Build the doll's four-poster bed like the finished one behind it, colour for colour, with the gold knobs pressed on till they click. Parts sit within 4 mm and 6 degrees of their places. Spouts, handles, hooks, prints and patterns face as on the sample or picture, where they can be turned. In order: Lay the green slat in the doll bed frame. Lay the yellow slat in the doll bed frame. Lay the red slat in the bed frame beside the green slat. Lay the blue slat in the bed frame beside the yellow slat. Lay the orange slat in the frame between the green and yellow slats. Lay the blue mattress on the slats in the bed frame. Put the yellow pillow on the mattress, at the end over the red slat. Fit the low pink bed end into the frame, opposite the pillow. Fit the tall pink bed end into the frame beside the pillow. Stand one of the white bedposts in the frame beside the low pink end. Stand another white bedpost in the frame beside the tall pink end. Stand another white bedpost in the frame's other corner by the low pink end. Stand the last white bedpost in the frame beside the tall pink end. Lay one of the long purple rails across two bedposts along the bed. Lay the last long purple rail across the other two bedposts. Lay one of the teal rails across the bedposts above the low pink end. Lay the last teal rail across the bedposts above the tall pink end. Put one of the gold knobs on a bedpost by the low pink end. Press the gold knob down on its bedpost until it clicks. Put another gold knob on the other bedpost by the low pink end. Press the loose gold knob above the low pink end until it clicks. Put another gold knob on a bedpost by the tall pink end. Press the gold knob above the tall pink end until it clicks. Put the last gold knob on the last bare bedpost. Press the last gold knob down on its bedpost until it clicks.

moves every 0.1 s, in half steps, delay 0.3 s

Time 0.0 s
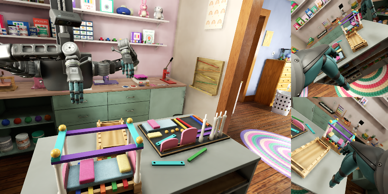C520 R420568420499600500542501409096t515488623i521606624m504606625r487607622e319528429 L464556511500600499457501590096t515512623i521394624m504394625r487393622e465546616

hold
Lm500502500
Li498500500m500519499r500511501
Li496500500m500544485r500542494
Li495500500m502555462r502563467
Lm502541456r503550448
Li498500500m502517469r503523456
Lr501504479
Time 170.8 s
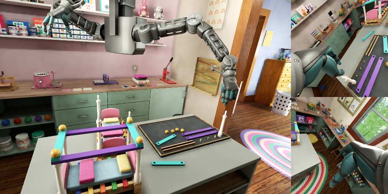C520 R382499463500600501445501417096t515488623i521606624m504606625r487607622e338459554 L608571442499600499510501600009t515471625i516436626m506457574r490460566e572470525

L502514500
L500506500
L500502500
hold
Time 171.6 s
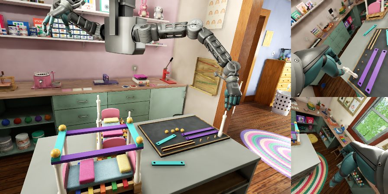C520 R382499463500600501445501417096t515488623i521606624m504606625r487607622e338459554 L614579444500600499509501600009t515471625i516436626m506457574r490460566e573478523

L499524498
L500524500502498500500
L498524500
L500524500
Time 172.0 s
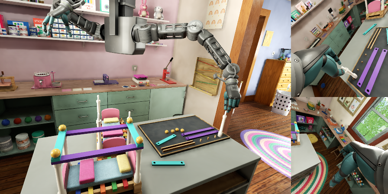C520 R382499463500600501445501417096t515488623i521606624m504606625r487607622e338459554 L614582444500600499509501600009t515471625i516436626m506457574r490460566e573480522

L500520500
L500510500
hold
hold
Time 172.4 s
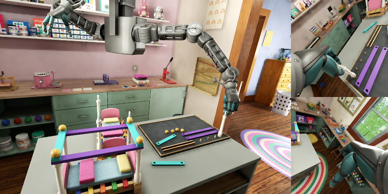C520 R382499463500600501445501417096t515488623i521606624m504606625r487607622e338459554 L613588444499600500508500600009t515471625i516436626m506457574r490460566e573483520

hold
Lt499494500i500506500
hold
Lt500494500i501507500
Lt500498499i500503499
Lt501494498i501507498m500500499r500500499
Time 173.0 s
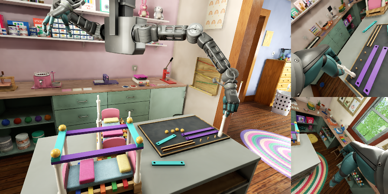C520 R382499463500600501445501417096t515488623i521606624m504606625r487607622e338459554 L613588444500600500508500600008t515470625i516437626m506457574r490460566e573484519

Lt501493498i501508498m501500497r500500497
Lt501494499i501506499
Lm500500497r500500497
Li501505498m500500497r500500497
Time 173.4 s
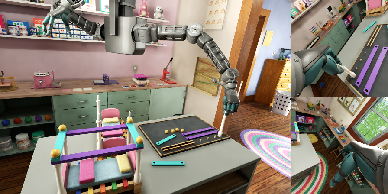C520 R382499463500600501445501417096t515488623i521606624m504606625r487607622e338459554 L613588444500600500508500600000t515464624i516444625m506456574r490460566e573484519

Lm500500497
Lt500496499i500504499m500500497r500499498
L500492500t500495498i500505498
L500474500t500494498i501506498e503486515
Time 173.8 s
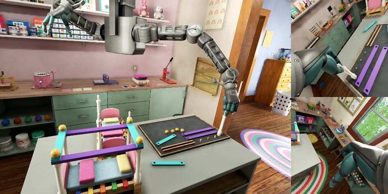C520 R382499463500600501445501417096t515488623i521606624m504606625r487607622e338459554 L613588444500600500508500600000t515463624i516445626m506456570r490460562e573484519

L494460501500504500500t501495498i501505498r500500499e501472521
L479458501500508500500t501494498i501505498
L457460500500514500500i501506498m500499499
L432464500500522500500
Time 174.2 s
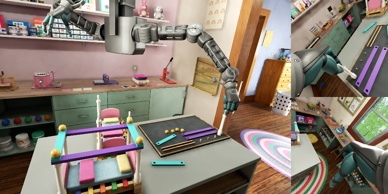C520 R382499463500600501445501417096t515488623i521606624m504606625r487607622e338459554 L613586444500600500508500600000t515463624i516445625m506456567r490459560e573483521

L415468503500528502500
L403472504500532502500m500500499r500499499
L397476502500536502500
L393478501500536502500
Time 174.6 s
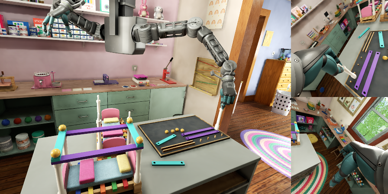C520 R382499463500600501445501417096t515488623i521606624m504606625r487607622e338459554 L604577444500600500519500598000t515463624i516445625m506455566r490459559e572474525

L393478501500536500500
L395478502500536500500e493478504
L395480502500536502500
L394482504500536502500
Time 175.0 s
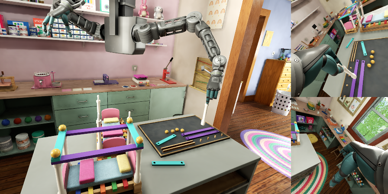C520 R382499463500600501445501417096t515488623i521606624m504606625r487607622e338459554 L582572444500600500543500590000t515463624i516445625m506455565r490458558e571466528

L395484502500536502500
L395486502500536502500
L395486502500536500500
L395486502500536500500
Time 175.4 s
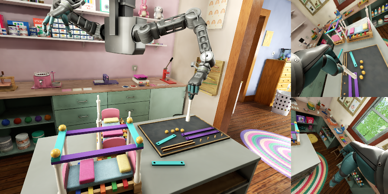C520 R382499463500600501445501417096t515488623i521606624m504606625r487607622e338459554 L559567445501600499566500575000t515463624i516445625m506455565r490458558e569461528

L393488501500536500500e493500470
L393490501501536502500
L393492501501536502500
L393494501500536500500
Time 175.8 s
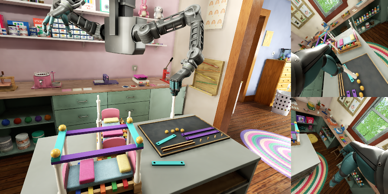C520 R382499463500600501445501417096t515488623i521606624m504606625r487607622e338459554 L536564445501600499584500554000t515463624i516445625m506455565r490458558e567458523

L393496501498536500500
L393496501500536500500
L393496501500536500500
L393496501500536502500e489548444
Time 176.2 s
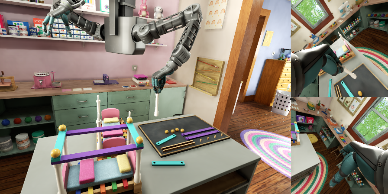C520 R382499463500600501445501417096t515488623i521606624m504606625r487607622e338459554 L512562445500600499596500529000t515463624i516445625m506455565r490458558e565459514

L395500502500536502500e491566444
L401506501500534500500e489582444
L416512501500528500500
L436520499500520500500
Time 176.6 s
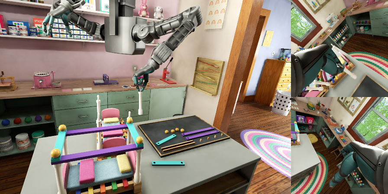C520 R382499463500600501445501417096t515488623i521606624m504606625r487607622e338459554 L488561446500600498600500502000t515463624i516445625m506455565r490458558e561465501

L461524501500512500500
L482524500498506501500
L496518499
L500510500500500500500
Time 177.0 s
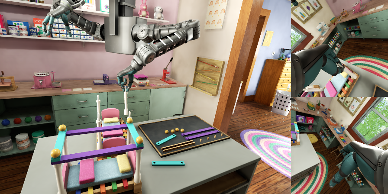C520 R382499463500600501445501417096t515488623i521606624m504606625r487607622e338459554 L470564446500600499598499481000t515463624i516445625m506455565r490458558e559484490

L500504500
hold
hold
hold
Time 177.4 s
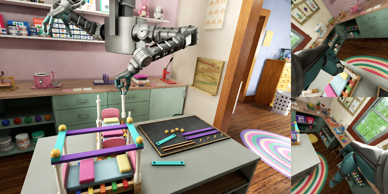C520 R383499463500600501445501417096t515488623i521606624m504606625r487607622e338459554 L468568446500600498598500478000t515463624i516445625m506455565r490458558e558490489

L499502498501500502500
L497502497503500505500
L497502497503500507500
L497502497
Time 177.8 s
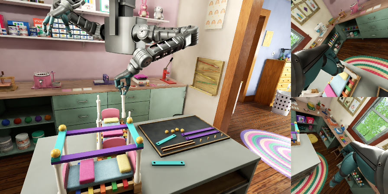C520 R382499463500600501445501417096t515488623i521606624m504606625r487607622e338459554 L468568446500600498598500478000t515463624i516445625m506455565r490458558e558490489

L499502498501500502500
L499502498501500502500
hold
hold
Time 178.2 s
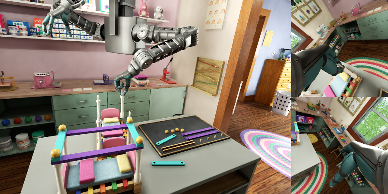C520 R382499463500600501445501417096t515488623i521606624m504606625r487607622e338459554 L467569445496600500598504478000t515463624i516445625m506455565r490458558e557491489

hold
hold
L498500500500500502500
L498504500
